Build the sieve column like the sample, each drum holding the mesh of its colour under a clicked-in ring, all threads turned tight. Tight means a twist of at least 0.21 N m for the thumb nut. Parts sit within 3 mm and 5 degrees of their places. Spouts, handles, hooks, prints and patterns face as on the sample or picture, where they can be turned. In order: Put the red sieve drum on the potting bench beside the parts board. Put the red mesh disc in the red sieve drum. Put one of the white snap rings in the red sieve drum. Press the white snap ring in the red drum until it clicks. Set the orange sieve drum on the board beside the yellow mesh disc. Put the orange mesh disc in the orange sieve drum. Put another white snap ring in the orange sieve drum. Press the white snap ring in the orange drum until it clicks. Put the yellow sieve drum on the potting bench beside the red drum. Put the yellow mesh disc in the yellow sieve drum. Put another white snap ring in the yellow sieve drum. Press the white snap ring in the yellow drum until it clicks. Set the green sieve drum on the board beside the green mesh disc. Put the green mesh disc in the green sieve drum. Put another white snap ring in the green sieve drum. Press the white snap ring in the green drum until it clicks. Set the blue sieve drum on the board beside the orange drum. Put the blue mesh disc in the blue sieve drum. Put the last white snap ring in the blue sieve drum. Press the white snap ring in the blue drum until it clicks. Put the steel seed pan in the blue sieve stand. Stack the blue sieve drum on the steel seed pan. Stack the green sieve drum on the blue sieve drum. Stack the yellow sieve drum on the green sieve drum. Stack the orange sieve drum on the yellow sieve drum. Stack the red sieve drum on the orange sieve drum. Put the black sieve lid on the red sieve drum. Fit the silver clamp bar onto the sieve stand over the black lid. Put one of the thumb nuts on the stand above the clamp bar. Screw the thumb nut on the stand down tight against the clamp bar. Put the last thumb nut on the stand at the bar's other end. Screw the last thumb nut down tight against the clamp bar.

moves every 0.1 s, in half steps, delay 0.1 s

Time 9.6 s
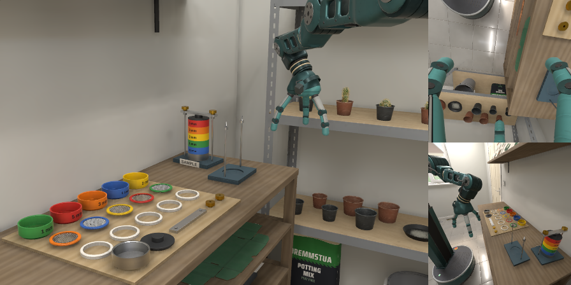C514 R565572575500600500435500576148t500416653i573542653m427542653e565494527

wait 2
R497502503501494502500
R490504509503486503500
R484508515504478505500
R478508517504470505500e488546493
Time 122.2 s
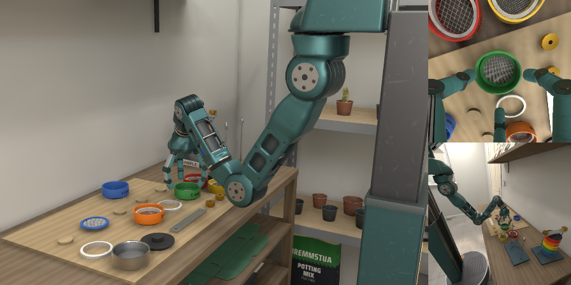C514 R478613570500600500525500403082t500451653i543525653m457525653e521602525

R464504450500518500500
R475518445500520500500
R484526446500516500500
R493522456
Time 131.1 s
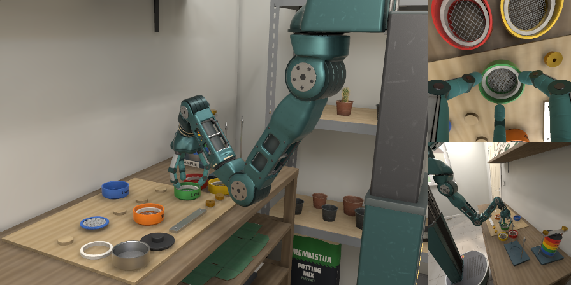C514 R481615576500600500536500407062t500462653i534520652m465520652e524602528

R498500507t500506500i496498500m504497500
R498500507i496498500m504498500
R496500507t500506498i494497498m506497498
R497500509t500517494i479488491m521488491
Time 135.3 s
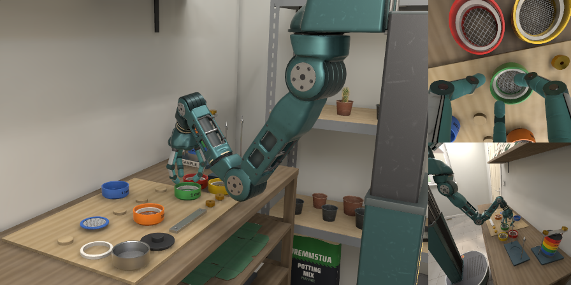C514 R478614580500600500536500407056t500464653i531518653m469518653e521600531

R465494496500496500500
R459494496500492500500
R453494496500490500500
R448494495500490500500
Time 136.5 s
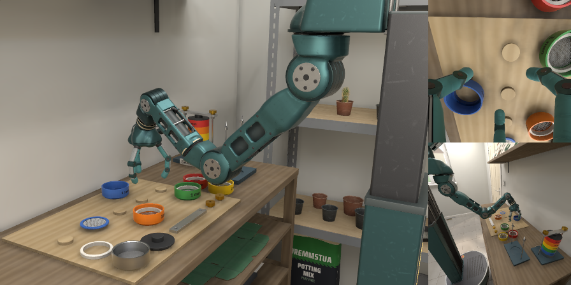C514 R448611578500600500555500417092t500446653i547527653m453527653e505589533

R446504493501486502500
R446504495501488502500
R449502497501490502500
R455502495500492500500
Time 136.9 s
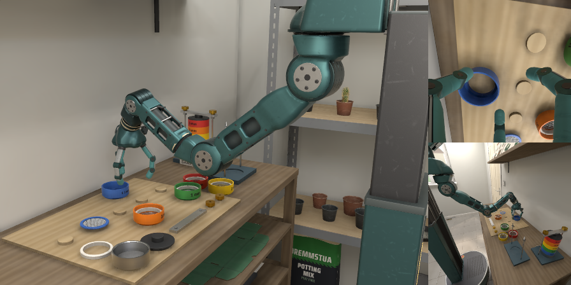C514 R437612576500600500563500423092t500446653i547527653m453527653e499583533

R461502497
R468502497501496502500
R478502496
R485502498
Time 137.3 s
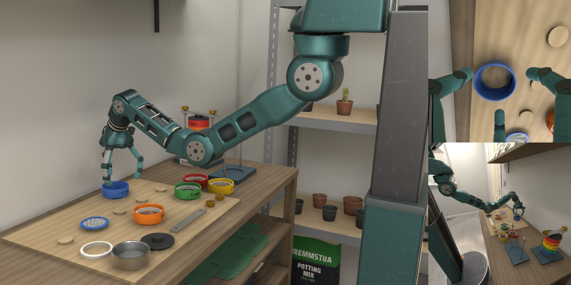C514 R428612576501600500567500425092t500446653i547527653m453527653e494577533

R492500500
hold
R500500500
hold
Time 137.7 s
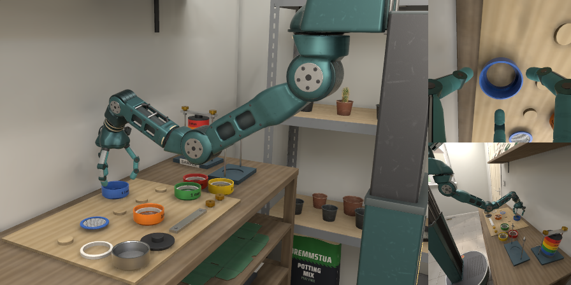C514 R426612576500600500567500426092t500446653i547527653m453527653e493576533

R502502499
R502514499
R504530499
R504538499
R502534499
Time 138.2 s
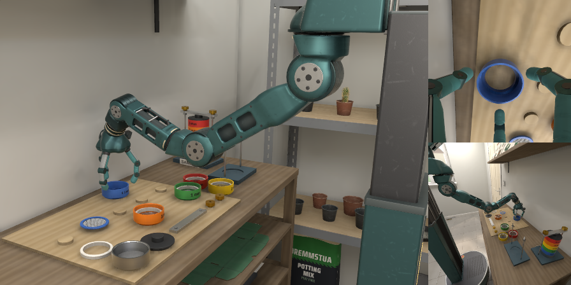C514 R426616575500600500567500426092t500446653i547527653m453527653e494577533

R500520500
hold
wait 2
Rt500505500i495497500m505497500
Rt500511500i490494500m510494500
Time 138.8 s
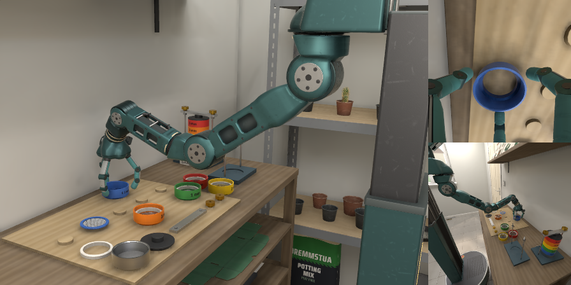C514 R427620575500600500567500426092t500446653i547527653m453527653e495579532

Rt500512500i490494500m510494500
Rt500511500i490494500m510494500
Rt500502499i496497499m504498499
Rt500507498i489494498m511494498
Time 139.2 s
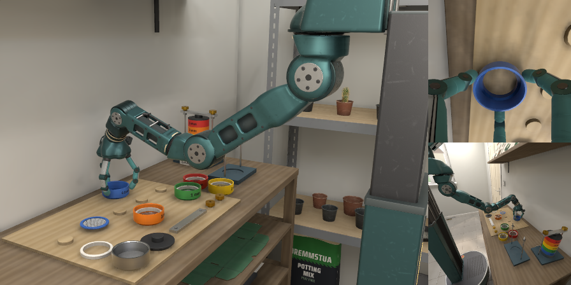C514 R427620575500600500567500426077t500454653i541524653m460523653e495579532

Rt500513496i482490495m518490495
hold
R501494496
R501484489m516491496
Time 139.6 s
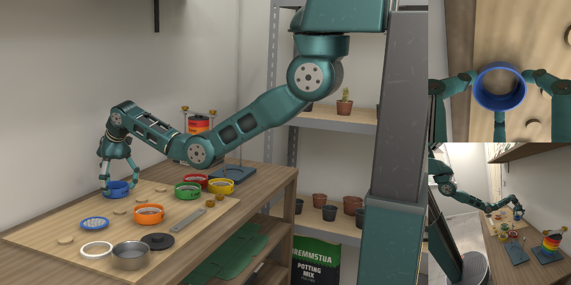C514 R427620575500600500567500426075t500454652i540523652m461523652e495579532

R502478472
R505482446
R508486422499496498500
R508484408499494498500
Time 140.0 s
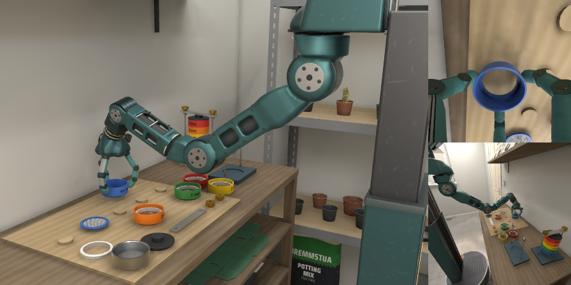C514 R427616567500600500567500426075t500454652i540523652m461523652e495581529

R509482399500494500500
R513486398500492500500
R517488399499492498500
R522488399499492498500
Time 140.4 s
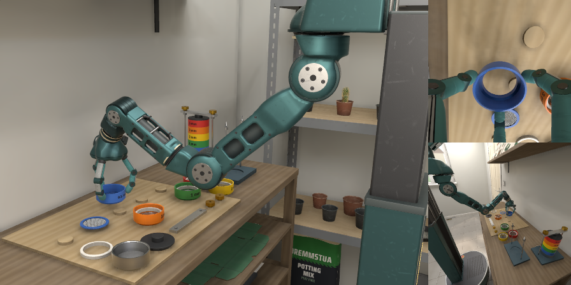C514 R429613547500600501571501430075t500454652i540523652m461523652e497587519

R529490401498492499500
R536492404498492501500
R543494408500492500500
R550498412499492498500
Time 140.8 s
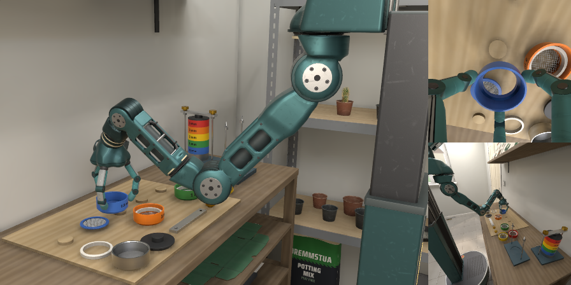C514 R436611526499600500575501434075t500454652i540523652m461523652e501593509

R549504420
R540512433499496498500
R528524454
R514536477
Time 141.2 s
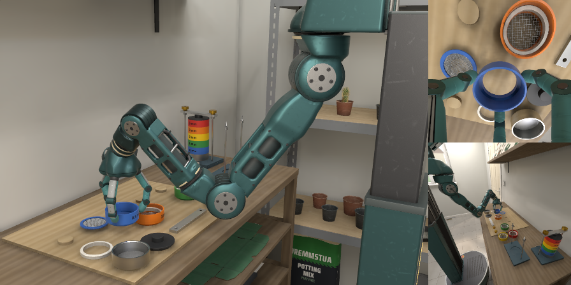C514 R445613510500600501577501437075t500454652i540523652m461523652e507598500

R504538493
R500532500
R500522500
hold
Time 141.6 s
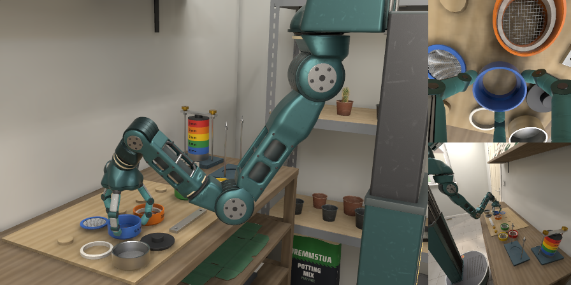C514 R446620508500600500577500437075t500454652i540523652m461523652e512601499

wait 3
Rt500506499i492495498m508495498
Rt500499500i499500500m500500501
Ri501500500m499500500
Rt500499500i501501500m499501500
Rt500498500i502501500m499501500
Rt500497500i502501500m498501500
Rt500494500i505503500m494503500
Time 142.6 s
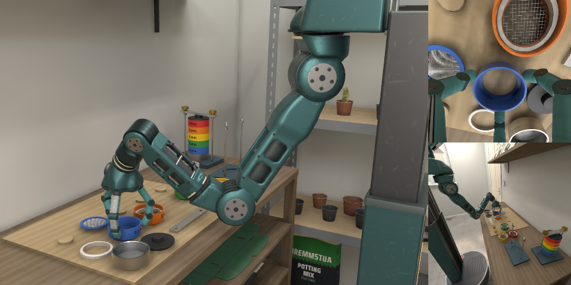C514 R446620508500600500577500437080t500452652i542524652m459524652e513602499

Rm495503500
hold
hold
R498492501
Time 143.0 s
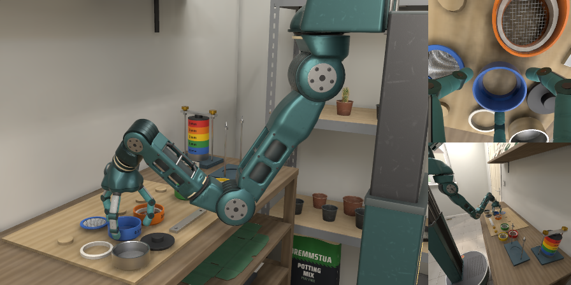C514 R446620508500600500577500437091t500446652i546527652m454527653e513602499

R497478503
R484466509
R464464519
R442470530
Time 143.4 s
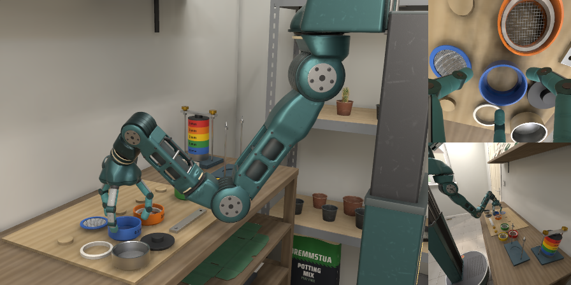C514 R444615509500600500577500437091t500446652i547527652m454527653e510600499

R425480542500498500500
R423494542
R435506534
R455518524
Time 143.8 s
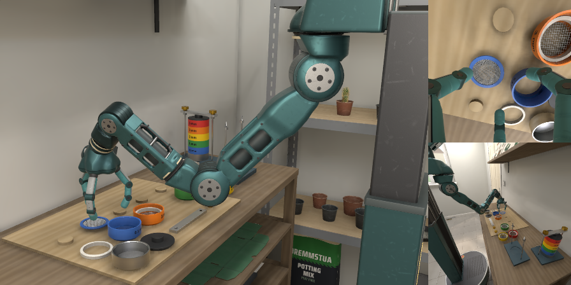C514 R429612517501600500578499438091t500446652i547527652m454527653e499592503

R477528513
R491528505
hold
hold
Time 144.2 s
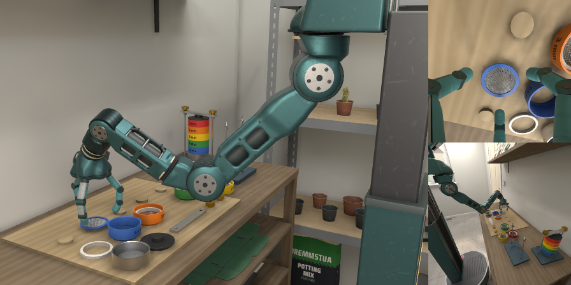C514 R425617520501600500578500437091t500446652i547527652m454527653e497589505

hold
R500514500500504500500t500503500i497499500m502499500
R502526499498510501500i496498500m504498500
R502534499t500508500i490494499m510494499
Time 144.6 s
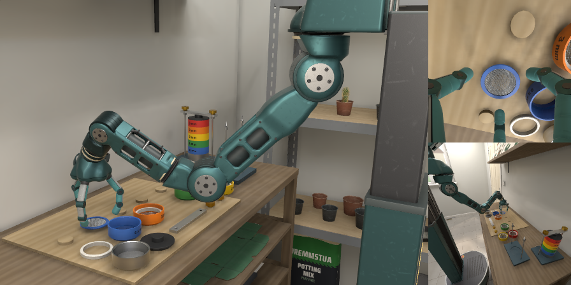C514 R425619520500600500577500436090t500447652i546526652m454527653e497590505

R500530500t500502500i498499500m502499500
R500518500i501501500m499501500
Rt500498500
R500500500
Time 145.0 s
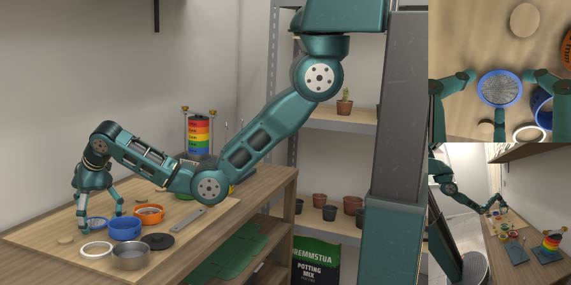C514 R425624520500600499575499434082t500450652i542524652m458524652e499591504

hold
Rt500503500i497499500m503499500
Rt500508500i492496500m508496500
Rt500512500i490494500m510494500
Rt500512500i490494500m510494500
Rt500511500i490494500m510494500
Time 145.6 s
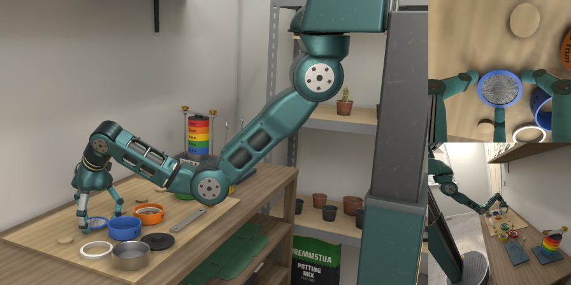C514 R425624520500600499575500434071t500457652i538522652m462522652e499591504

Rt500502499i495497499m505497499
Rt500506498i489494497m511494497
Rt500510497i484491495m516491495
R500498500m515492495
R502486499i486492496
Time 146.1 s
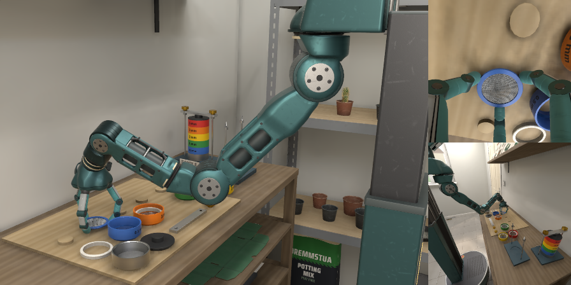C514 R425624520500600499575500434067t500459652i537521652m464521653e499591504

R504472499
R515456493500496500500m514492496
R527448486502490499500
R547454475502480499500
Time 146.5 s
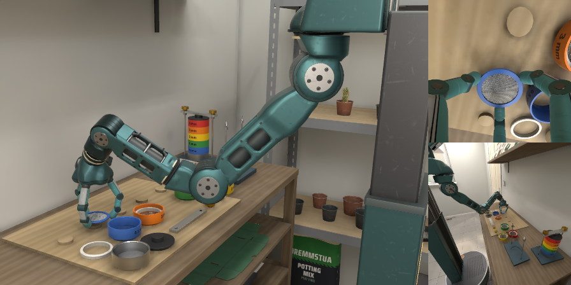C514 R426619519500600499576500435067t500459652i536521652m464521652e498591504

R565470466500474500500
R572488461500474500500
R569498465499478498500
R555502473499486498500
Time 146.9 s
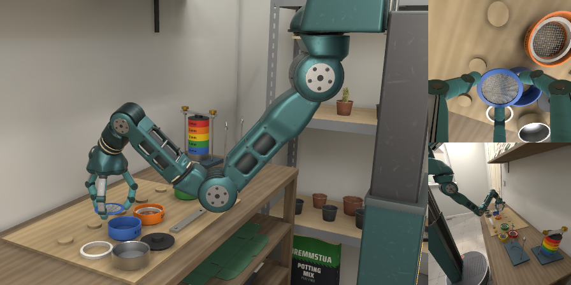C514 R438612513499600500585501448067t500459652i536521652m464521652e505596502

R536502481
R518502490499498498500
hold
hold
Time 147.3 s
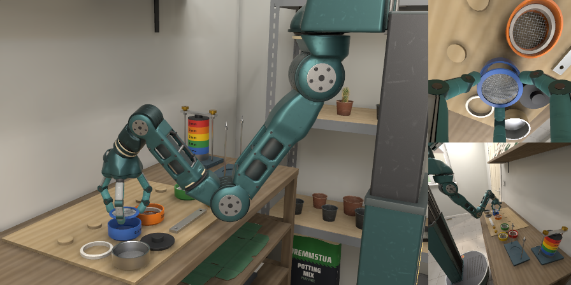C514 R446612508500600500589501453067t500459652i536521652m464521652e510600500

hold
R499508498
R499516498
R499520498
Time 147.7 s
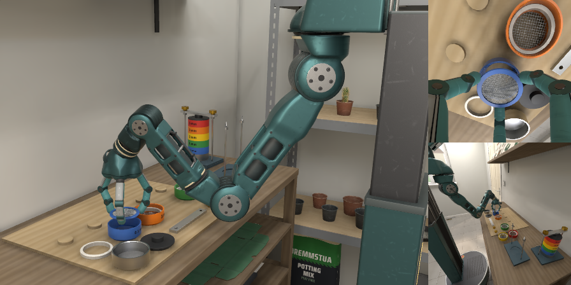C514 R446613508500600500589500454067t500459652i536521652m464521652e510600500

R498518501
R500510500
R500504500
hold
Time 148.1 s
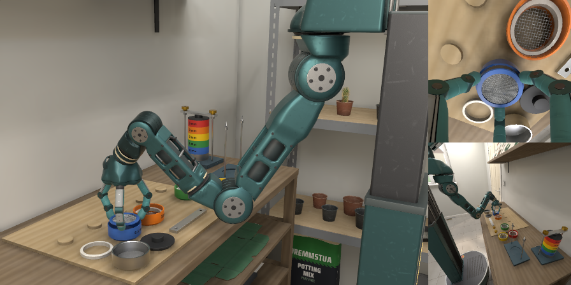C514 R446616508500600500589500454067t500459652i536521652m464521652e512601500

hold
Rt500508498i489494497m511494497
Rt500503499i496498499m504498499
Rt500499500i501500500m499500500
Rt500498500
Rt500498500i501501500m499501500
Rt500498500i502501500m498501500
Rt500494500i505503500m495503500
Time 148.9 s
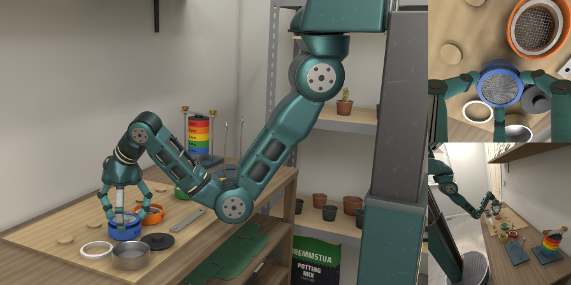C514 R446616508500600500589500454071t500457652i538522652m462522652e512601500

hold
Ri503502500
hold
R500498500
R499486496
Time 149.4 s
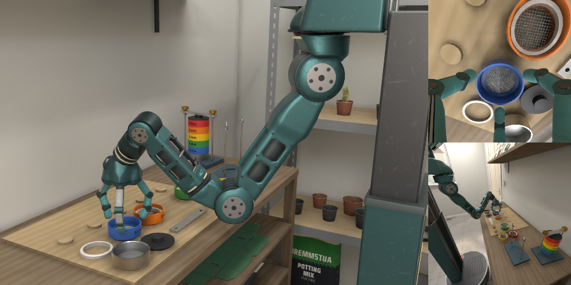C514 R446616508500600500589500454081t500451652i542525652m458524652e512601500

R495476489
R485476471500504500500
R473484452500508500500
R463490432500514500500
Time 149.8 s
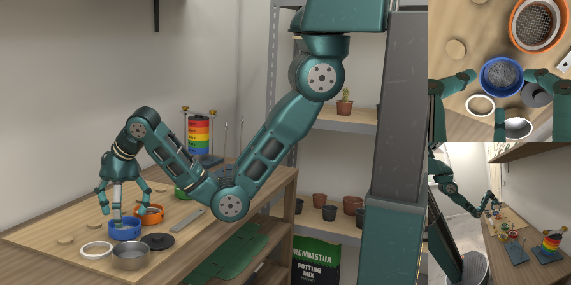C514 R445613505500600500588500453081t500451652i542525652m458525652e509599499

R458496423500516500500
R462506430500514500500
R471516446498510501500
R482526468
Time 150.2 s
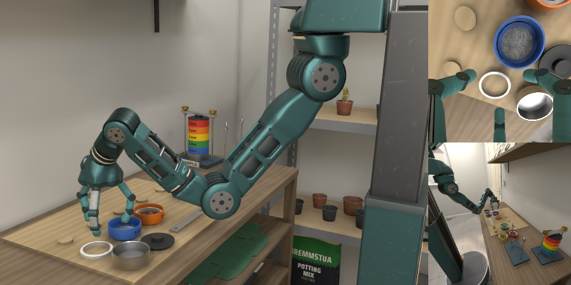C514 R437612491500600500583500444082t500451652i542525652m458525652e503594491

R492530486
R499522496
hold
hold
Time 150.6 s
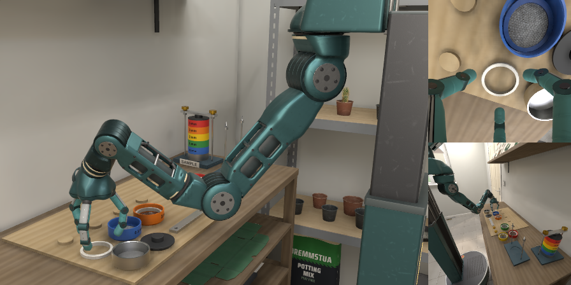C514 R434617486500600499582499442082t500451652i542525652m457525652e503594489

hold
R500510500
R502522499502500501500
R502530499
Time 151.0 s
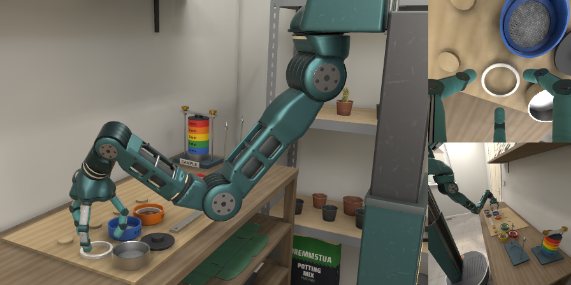C514 R434619486500600499582500442082t500451652i542525652m457525652e504594489

R502528499
R500522500
R500516500
R500508500
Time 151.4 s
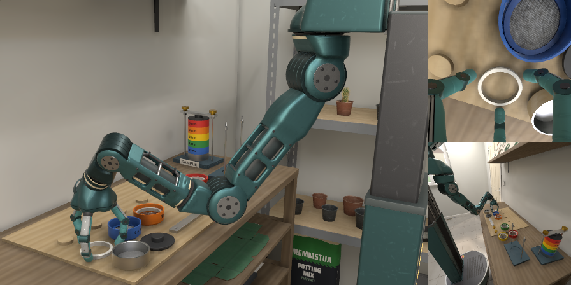C514 R434624486499600500582501443082t500451652i542525652m457525652e506596489

hold
hold
Rt500506500i495497500m505497500
Rt500511500i490494500m510494500
Rt500512500
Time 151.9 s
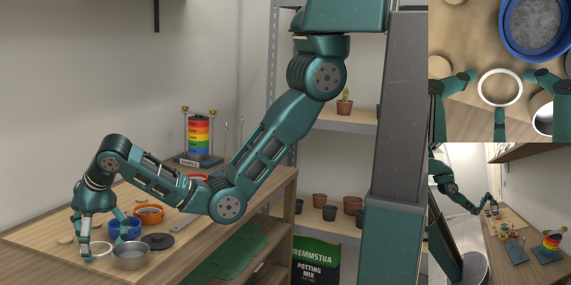C514 R434624486500600500582501443078t500454652i542524652m458524652e506596489

Rt500512500i490494500m510494500
Rt500501500i498499500m502499500
Rt500504498i493496498m507496498
R500498500i492496498m508496498
R501484502
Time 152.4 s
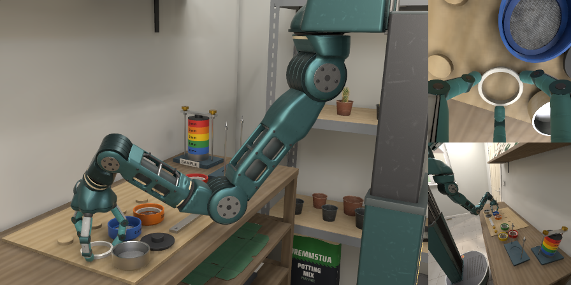C514 R434624486499600500582501442068t500459653i537522652m463521652e506596489

R505464509t500505499
R511446522
R520446540
R531460560499498498500
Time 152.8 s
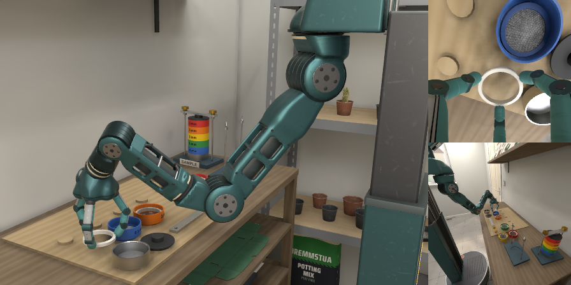C514 R436616489499600500582501443068t500459652i537521652m463521652e505595490

R538480570
R539492574500498500500
R534500563
R527500546
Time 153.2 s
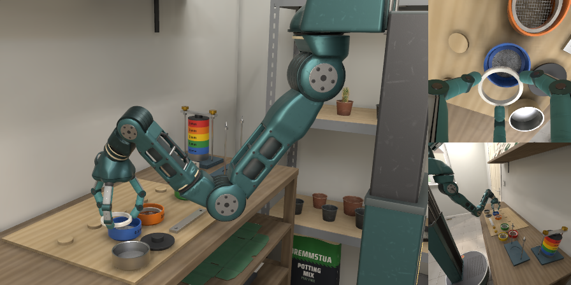C514 R444612503499600500583501444068t500459652i537521652m463521652e507598496

R514500527
R505500511
hold
hold
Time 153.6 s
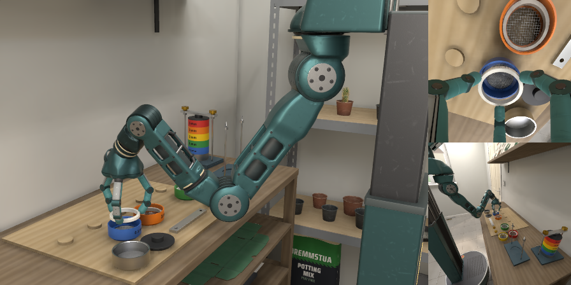C514 R446612508499600500583501444068t500459652i537521652m463521652e510600500

R498508501
R498516501
R498520501
R500518500
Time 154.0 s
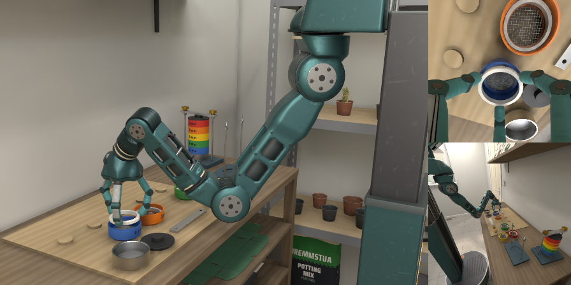C514 R446614508500600500583501444068t500459652i537521652m463521652e510600500

R500512500
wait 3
Rt500502500i497498500m503498500
Rt500501500i499500500m501500500
Rt500499500i501500500m499500500
Rt500498500i501501500m499501500
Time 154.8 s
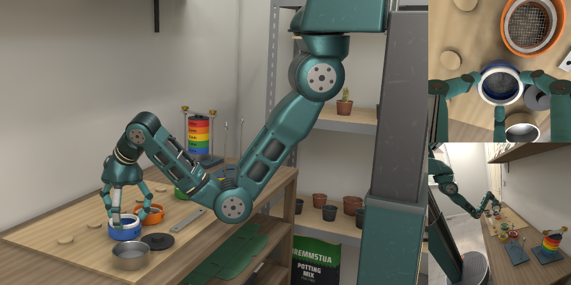C514 R446616508499600500583501444069t500459652i538522653m462522653e512601500

Rt500497500i502501500m498501500
Rt500497500i503501500m497501500
Rt500496500
hold
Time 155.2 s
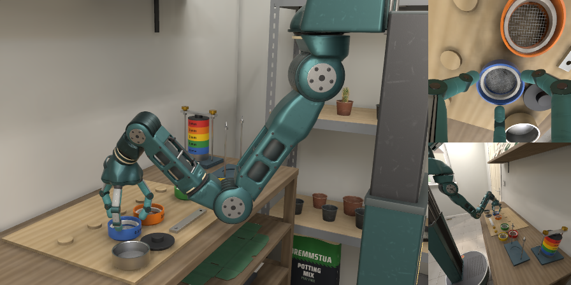C514 R446616508499600500583501444074t500456652i540523653m460523653e512601500

hold
Rt500499500
R500498500
R500492500
R500492500
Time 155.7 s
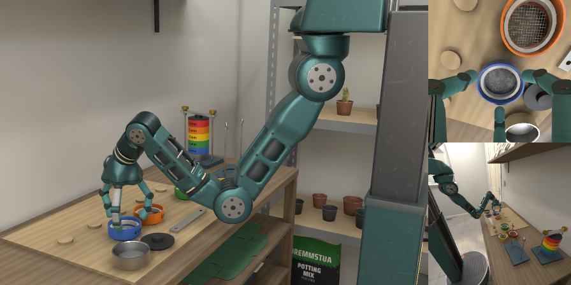C514 R446616508499600500583501444077t500453652i541524653m459524653e512601500

hold
hold
R499498502t500503500i498499500m502499500
R497498503t500508500i493496500m507496500
R495500504t500512500i490494500m510494500
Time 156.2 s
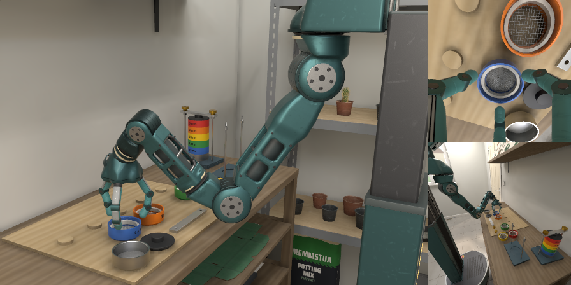C514 R446615509499600500583501444073t500456652i539523653m461523653e511600500

R495502504t500512500i489494500m511494500
R493500504
R493498504t500511497i486492495m515492495
R491500505t500502500i498499500m502499500
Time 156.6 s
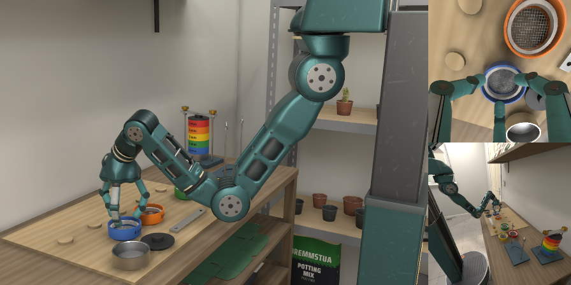C514 R445615509499600500583501444050t500468652i529517653m471517653e510600500

R492500507t500504499i495497498m505497498
R490500507499498498500t500517493i479488490m520488490
R490500507t500500501i501500501m499501501
R492500507500500500500t500507498i491495497m509495497
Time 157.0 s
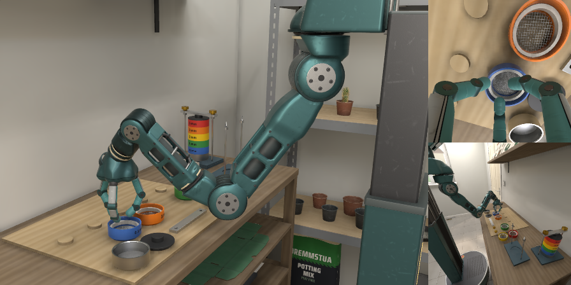C514 R443615511500600500583500444020t500480648i515509647m485509647e509599501

R491500505t500489505i513507506m488507506
R493500504
R493500504
R495500504
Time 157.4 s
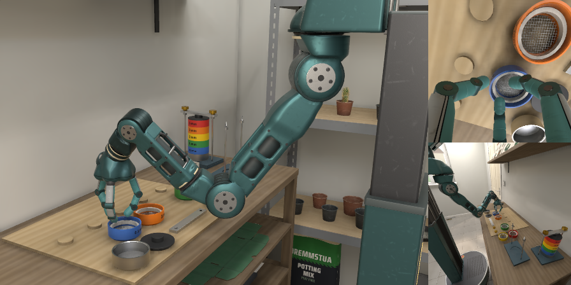C514 R441615512500600500583500444038t500472652i523513652m477513652e507598501

R497500503
R499506502
R500514500
R502518499
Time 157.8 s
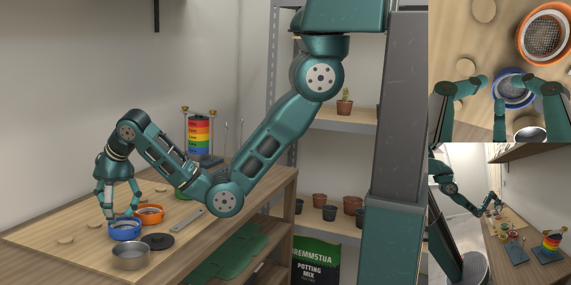C514 R440616512500600500583500444042t500470653i526515652m475514652e507598502

R500518500
R500518500
R500520500
R500526500m499501500
